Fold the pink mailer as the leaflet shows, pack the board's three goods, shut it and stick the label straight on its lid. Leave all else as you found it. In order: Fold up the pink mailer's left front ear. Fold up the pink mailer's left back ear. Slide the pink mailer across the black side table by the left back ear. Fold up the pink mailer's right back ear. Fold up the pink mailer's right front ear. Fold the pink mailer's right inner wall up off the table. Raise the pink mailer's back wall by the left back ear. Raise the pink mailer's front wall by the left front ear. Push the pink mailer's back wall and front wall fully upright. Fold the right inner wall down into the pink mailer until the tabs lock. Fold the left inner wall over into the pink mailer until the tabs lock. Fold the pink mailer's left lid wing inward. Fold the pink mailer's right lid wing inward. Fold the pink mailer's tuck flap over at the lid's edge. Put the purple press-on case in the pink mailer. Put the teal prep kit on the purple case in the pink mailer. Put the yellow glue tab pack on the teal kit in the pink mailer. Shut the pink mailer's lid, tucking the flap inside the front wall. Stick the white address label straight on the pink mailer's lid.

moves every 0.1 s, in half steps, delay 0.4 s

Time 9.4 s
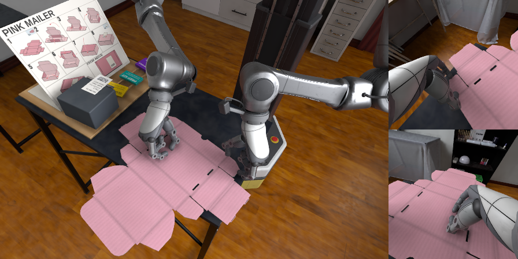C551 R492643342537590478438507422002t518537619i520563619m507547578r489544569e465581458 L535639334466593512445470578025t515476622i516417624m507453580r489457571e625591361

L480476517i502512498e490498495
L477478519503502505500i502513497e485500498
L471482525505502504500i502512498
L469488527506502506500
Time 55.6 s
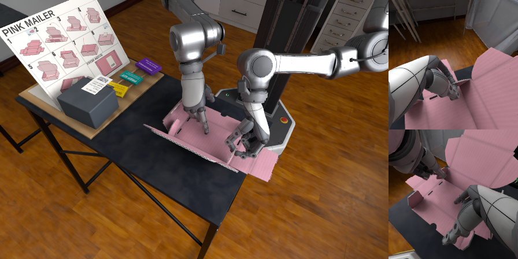C551 R521635374546588515477528407067t509494634i516606636m506547580r489544571e483578476 L536634340447581475422465553000t519456622i519440624m507451568r489453560e626587393

Lt502482492
Ri493516492 Lt502482492
Ri493515492 Lt502482492i503516491
Ri493515492 L501506502t502482492
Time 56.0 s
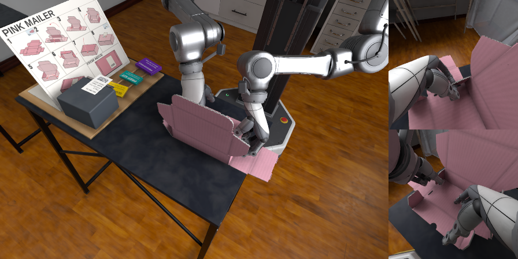C551 R521635374546587515477528407067t509494634i516606636m506547580r489544571e483578476 L538638343447581475422465553000t518457622i519440623m507451568r489453560e626590397

Ri493515492 Lt502482492
Ri493515492 L498502501t501489496i501510495
Ri493515492 L494496501t500498499i499502499
Ri493515492 L487490500501502502500t500501500i499500500
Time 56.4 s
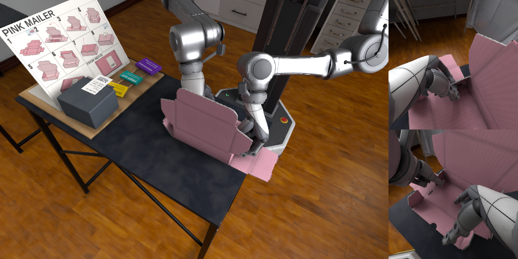C551 R521635374546587515477528407067t509494634i516606636m506547580r489544571e483578476 L538638343447581476422465552000t518457622i520440623m507451567r489453560e626590397

Ri493515492 L486488498t500501500i500499500
Ri493515492 L488488497t500501500i500499500
Ri493515492 L489488494t500501499
Ri493515492 L490480493t499504499i499496499
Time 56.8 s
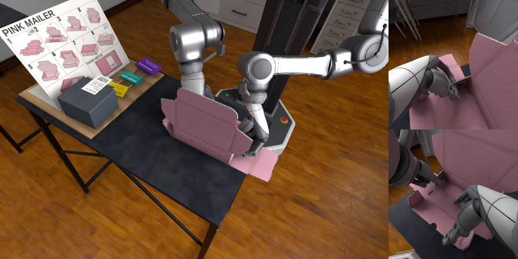C551 R521635374546587515477528407067t509494634i516606636m506547580r489544571e483578476 L537638344447581476422465552000t518457623i520440624m507451567r489453560e626590397

Ri493515492 L493464494t498509499i498492499m500501505r500502504
Ri493515492 L501448502t498511500i497489500m500502508r500503507
Ri493515492 L510442513t498510500i498491500m500501509r500503507
Ri493515492 L523450531m500500507r500501506e515516519
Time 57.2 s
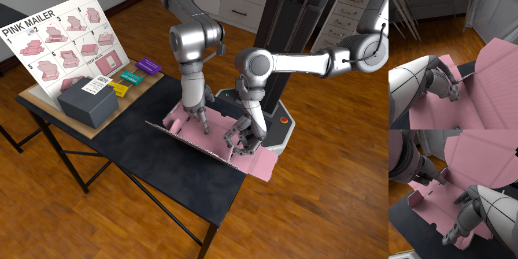C551 R521635374546587515477528407067t509494634i516606636m506547580r489544571e483578476 L535635343446581476423464553000t518460622i520438624m507451568r489453560e624589396

Ri493515492 L540474554502500499500t500502500i500499500r500500504e530530541
Ri493515492 L553496573m500500503e545538550
Ri493515492 L558508579501500497500
Ri493515492 L552514571r500500501e544538561
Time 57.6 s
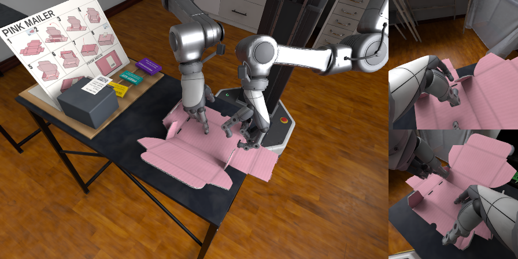C551 R521635374546587515477528407067t509494634i516606636m506547580r489544571e483578476 L536624345446581476423464553015t516471622i518427623m507453576r489457567e625589397

Ri493515492 L535524548e527530560
Ri493515492 L518528525502500499500e516518539
Ri493515492 L506520508e507508516
Ri493515492
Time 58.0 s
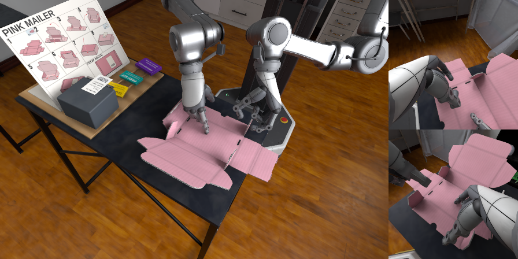C551 R521635374546587515477528407067t509494634i516606636m506547580r489544571e483578476 L546623359447581477423464553016t516472622i518426623m507453580r489456571e634597408

Ri493515492
Ri493515492
Ri493515492
Ri493515492
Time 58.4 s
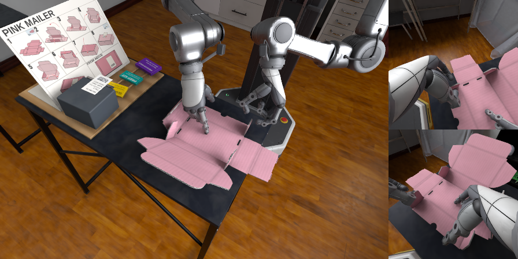C551 R521635374546587516477528407067t509494634i516606636m506547580r489544571e483578475 L550627364447582477423464553016t516472622i518426623m507453580r489456571e636599413

Ri493515492 L500504496
Ri493515492
Ri493515492 L500504496
Ri493515492
Ri493515492
Ri493515492
Ri493515492 L499508498t500497500i500503500
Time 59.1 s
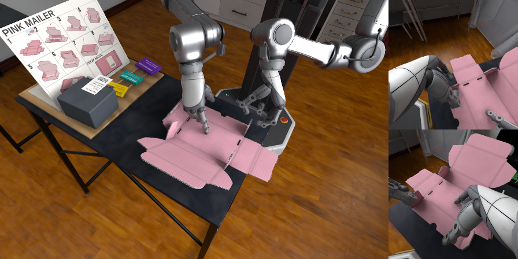C551 R521635374546587515477528407067t509494634i516606636m506547580r489544571e483578475 L550627364447582478423464553016t516472622i518426623m507453580r489456571e636599413

Ri493515492 L501518497t501495500i501504500
Ri493515492 L501524497i501504500
Ri493515492 L501526497t501496500i501504500
Ri493515492 L499520498t501496500i500504500
Ri493515492 L499512498t501496500i500504500
Ri493515492 L499506498t501496500i500504500
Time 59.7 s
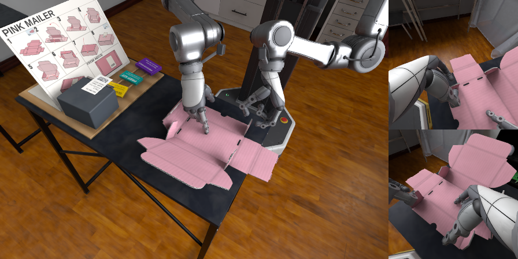C551 R521635374546587515477528407067t509494634i516606636m506547580r489544571e483578475 L550629364447582478423464553011t517469622i518429623m507453580r489456571e637600414

Ri493515492 Lt500496500i500504500
Ri493515492 L499504498t500496500i500504500
Ri493515492 L499504498t501496500i501504500
Ri493515492 Lt501496500i501505500
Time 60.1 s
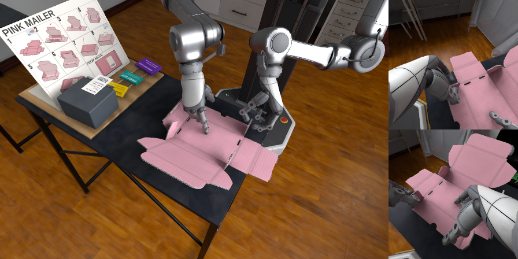C551 R521635374546587515477528407067t509494634i516606636m506547580r489544571e483578475 L550633364447582478423464553004t517464622i519434623m507453580r489456571e637600414

Ri493515492 L500504500t501496500
Ri493515492 Lt501496500i500502500
Ri493515492 Lt500497499i500504498m500500499
Ri493515492 Lt501491496i502510494m500500497r500500497
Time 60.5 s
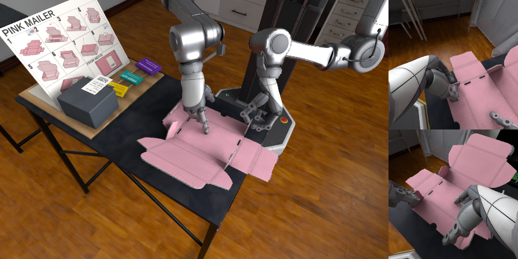C551 R521635374546587515477528407067t509494634i516606636m506547580r489544571e483578475 L550633364447582478423464553000t518459622i519439624m507453580r489456571e637600414

Ri493515492 Lt501485492i503516490m500500496
Ri493515492 L499502498t501484492r500500497
R499530507i493515492 L498500495502502499500t501485493i502517490m500500497r500500497
R501530511i493515492 L495496494505504498500t501485494m500500497r500500497
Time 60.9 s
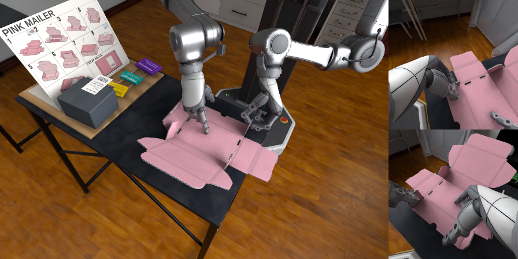C551 R521635374546587515477528407067t509494634i516606636m506547580r489544571e483578475 L550633364447582477423464553000t518457622i519440624m507453579r489456571e637600415

R501530513i493515492 L489494485512506492500t501486494m500500497r500500497
R501530513i493514493 L483492477520510486500t501486494m500500497r500499497e466480460
Ri493512493 L480492472526512484500t501486493m500500497r500499497
Ri493511494 L478496466527514483500t501485494m500500497r500499497
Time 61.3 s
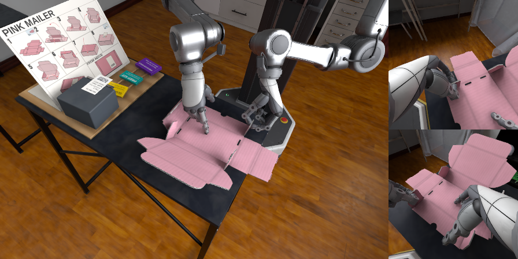C551 R521635374546588515477528407067t509494634i516607636m506547580r489544571e483578476 L550633363448583479423464553000t519455621i521441623m507453575r489456566e637600414

R499528507i493510494 L478502466529514482500t501485494i501516491m500500497e454464446
L479508468529516482500t502485493m500499498r500499498e457454436
L481514469524512485500t502484493m500499498e465454439
Ri494508495 L480518472517508490500t502484493m500499499r500498499e472464453
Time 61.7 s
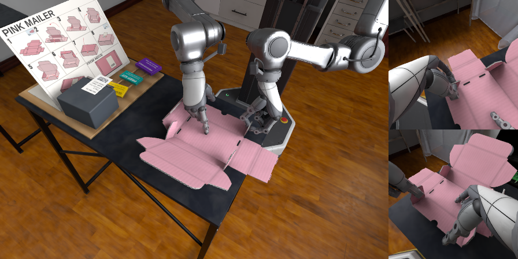C551 R521635375546588515477528407070t509494634i516612634m506547580r489544571e483578476 L548632359456590496423465552000t519456621i521441623m507453571r489455562e629595406

Ri494508495 L484522474511506495500t502484494m500499499e481474467
Ri494508495 L485526476t502484494e488480475
Ri494508495 L487528477t502484494e493486484
Ri494508495 L489530481t502484493e491492491
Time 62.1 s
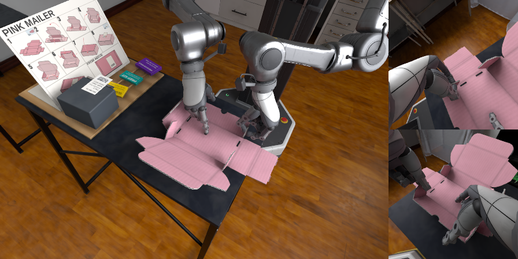C551 R522635375546588515477528407070t509494634i516613634m506547580r489544571e483578477 L545633355467593514422465552000t519457621i519441623m507452568r489454560e622587395

Ri494508495 L492526486t502484493
Ri494508495 L496522491t502484493
Ri494509495 L499516494t502484493
L500510496t502484493
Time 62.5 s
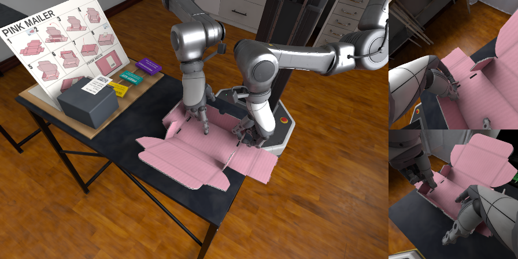C551 R521635375546588515477528407070t509494634i516613634m506547580r489544571e483578477 L542637351468593516423465553000t518457622i519441623m507451568r489453560e619584391

Lt502483493
Lt502483493
Rt500501500i495509495 Lt502483493
Rt501509500i496506497 Lt502483493
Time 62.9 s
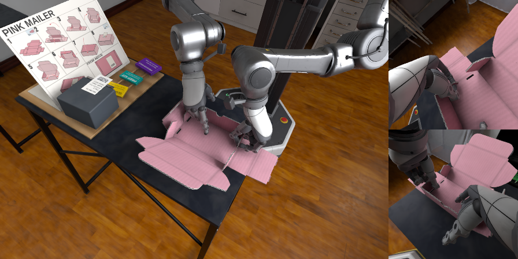C551 R521635375546588515477528407070t509494634i516613634m506547580r489544571e483578477 L542639350468593516423465553000t518457622i519441623m507451568r489453560e618583391

Rt503522502 Lt502483493
Rt504524502 Lt502483493
Rt504522501i496506497 Lt502483493
Rt504522499 Lt502483493
Rt503516498i497504498 Lt502483493
Lt502483493
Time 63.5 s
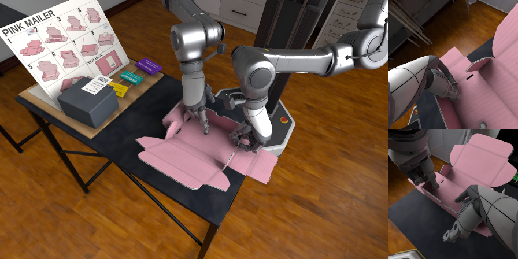C551 R521635375546588515477528407055t512509635i517612634m506547580r489544571e483578477 L542639350468593516423465553000t518457622i520441623m507451568r489453560e618583391

Lt502483493
Rt500502500 Lt502483493
Lt502483493
Rt500501500i498503499 Lt502483493
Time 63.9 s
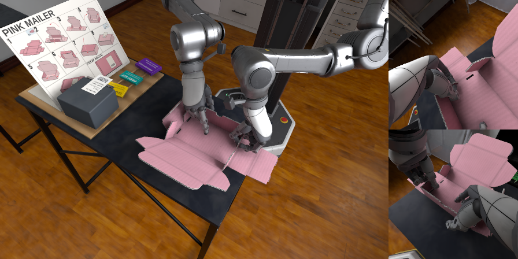C551 R521635375546588515477528407030t516533635i517612634m506547580r489544571e483578477 L542639350468593516423465553000t518457622i520441623m507451568r489453560e618583391

Lt502483493
Lt502484493i503515492
L498506501t501492497i501507497
L491504504t500501500i501500500e496494495
L489500505i500499500e497490488
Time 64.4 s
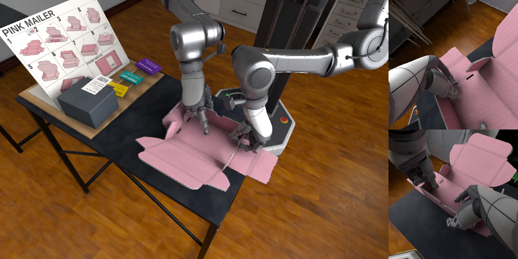C551 R521635375546588515476528407027t516536634i519612635m506547580r489544571e483578477 L542639350468593516423465553000t518457622i520441623m507451568r489453560e618583391

Ri498502499 L491494504e498488486
L498480501t500500499i500499500e504490485
Rt500502499 L506462495500500500500t500501500i500498500
L517448484497506503500t499505500i500496499m500500501r500501501
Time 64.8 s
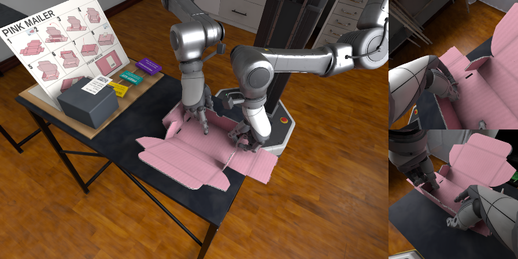C551 R521635375546588515476528407027t516536634i519612635m506547580r489544571e483578477 L540639350468593516423465553000t518459622i520440623m507451568r489453560e618582390

L523444469496516511500t499509501i499492500m500501506r500502505
Ri499501499 L525452453493532519500t498511500i498490500m500502508r500503507
L523466439492546526500t498512500i498489500m500502508r500503507
L522474433488554532500t498512500i498489500m500500506r500501505
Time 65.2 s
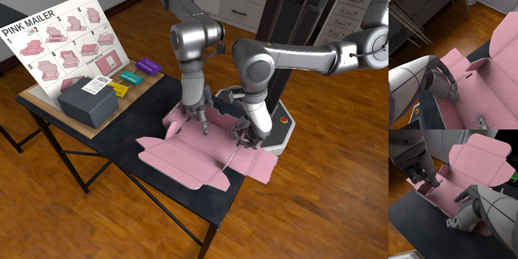C551 R521635375546588514476528407028t516535634i519612634m506547580r489544571e483578477 L541632349467593516424464554000t518460622i519437623m507451568r489453560e620581387

L521476431487556534500t498512501i499489501m500500504r500500504
L519476432487556534500t498509502i499491503
L518478433488556536500
L516486444486556537500t500503502
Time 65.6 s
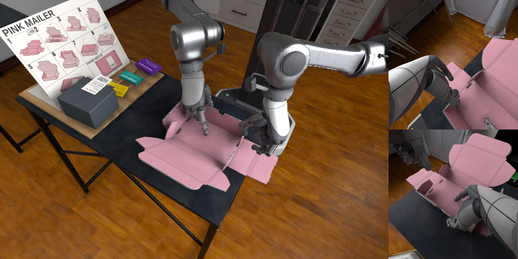C551 R521635375546588514476528407029t516536634i521614633m506547580r489544571e483578477 L545624339458588521450458575020t516475622i517423623m507453577r489457569e636578380

L512502464486556537500m500500501
L506514480487556534500
L501520488487556534500
L499520494488550532500
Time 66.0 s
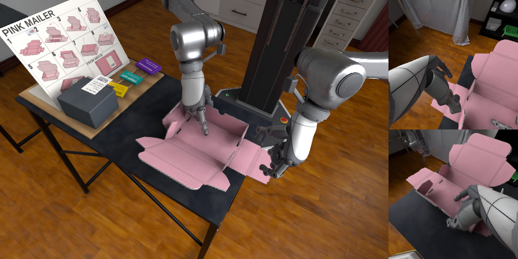C551 R521635375546588514476528407029t516536634i521614633m506547580r489544571e483578477 L548619326448579533494458591033t514484624i516414626m507453579r489456571e652573376

L500518496490540527500
L500512496493526519500
hold
hold
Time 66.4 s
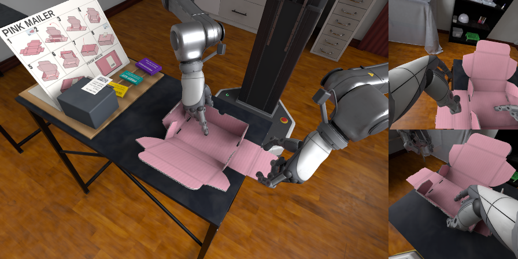C551 R521635375546588514475528407029t516536634i521614633m506547580r489544571e483578477 L549622325447570547538470588034t514484625i516414626m507453580r489456571e658570374

hold
hold
hold
hold
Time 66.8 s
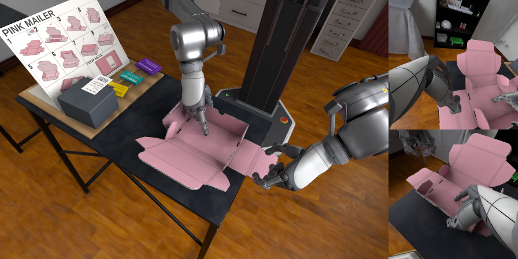C551 R521635375546588514475528407029t516536634i521614633m506547580r489544571e483578477 L549623324447567551550476583034t514484625i516414626m507453580r489456571e658569373

hold
Li500499500
Lt499506504i500490501m499498507r500500502
Lt496524506i502470498m498485525r499498517
Lt493541500i505458492m498448540r497470544
Lt494545486i507462488m500414525r497422542
Lt496531484i507473487r498408517
L500500500r502439495
Lt500504495m501484492r503478491
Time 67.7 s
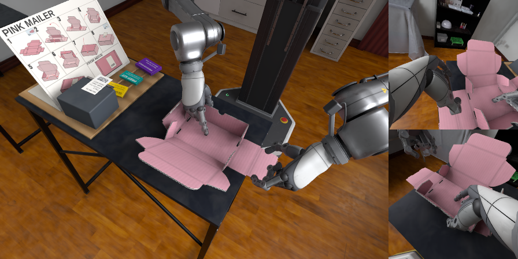C551 R521635375546588514475528407029t516536634i521614633m506547580r489544571e483578477 L549623324447567551550476583064t511500631i517393627m506445599r489456583e658569373

Lr502490494
L496506500502500499500t500500499i500502502m500499502r501497500
L479522497509498500500t500496502i500506505m500507507r500503505
L460536494515498504500t501493505i500509508m500510510r500510509
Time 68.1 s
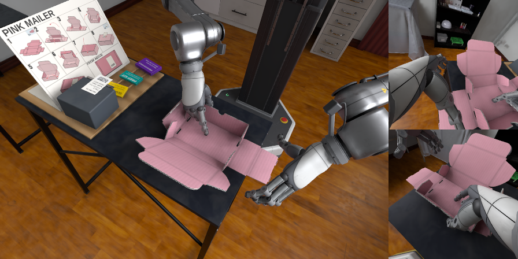C551 R521635375546588514475528407029t516536634i521614633m506547580r489544571e483578477 L549623324447567551550476583104t506538616i525359612m506365616r487365613e658569373

L450534501515496504500t501492508i500510509m500511509r500510509
L450522510512496501500t500496506i500509508m500505504r500505504
L453510522509498500500t500497504i500504504m500504503r500503503
L458502528506498499500t501496502i500503502
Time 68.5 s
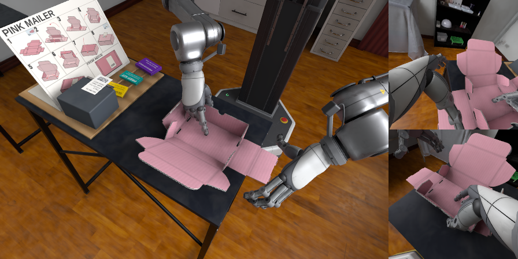C551 R521635375546588514475528407029t516536634i521614633m506547580r489544571e483578477 L546626324446565553549473583104t506536617i525362616m506364618r489363615e652570373

L465500534505498502500t499496502m500502501
L475500538504498505500t500500499i501500500m500501500r500501500
L492502545502498505500t500499501i501500500r500501500
L503502554502498505500t499496502i501505503m500502501
